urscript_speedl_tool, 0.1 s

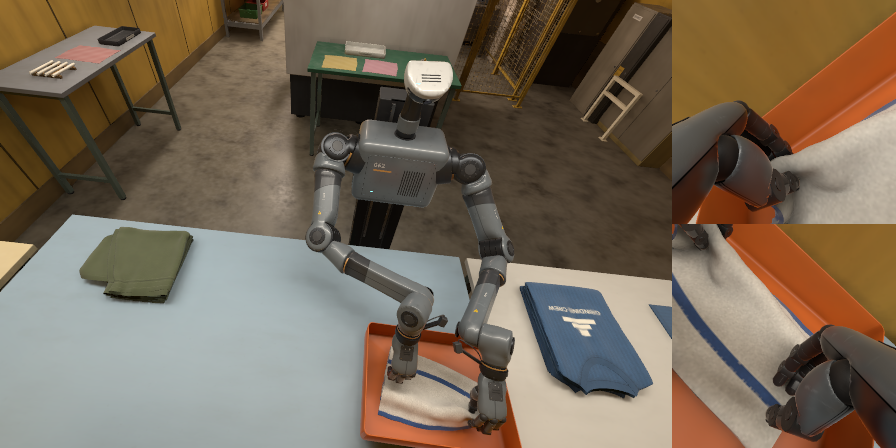R 262 907 294, 2 97 25, -10 25 -96, 21, tips 17 28 124, 25 65 125, 6 66 125, -14 66 121. L 437 907 164, -2 99 -17, 9 17 98, 8, tips 17 -36 123, 25 -61 126, 6 -60 126, -13 -51 121. Base. Camera 959, 6 74 67, 100 -8 0

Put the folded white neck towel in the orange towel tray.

speedl(in_tool([0.000, 0.000, 0.000, 0.00, 0.00, 0.00]), a=5) # right
rq_move(198) # right
set_thumb([0.000, 0.000, 0.000]) # right
set_index([0.000, 0.000, 0.000]) # right
set_middle([0.000, 0.000, 0.000]) # right
set_ring([0.000, 0.000, 0.000]) # right
speedl(in_tool([0.000, 0.006, 0.000, 0.00, 0.00, 0.00]), a=5) # left
rq_move(184) # left
set_thumb([-0.015, 0.250, 0.055]) # left
set_index([0.015, -0.187, 0.025]) # left
set_middle([0.000, -0.129, 0.016]) # left
set_ring([-0.016, -0.149, 0.002]) # left
set_base([0.000, 0.000, 0.00])
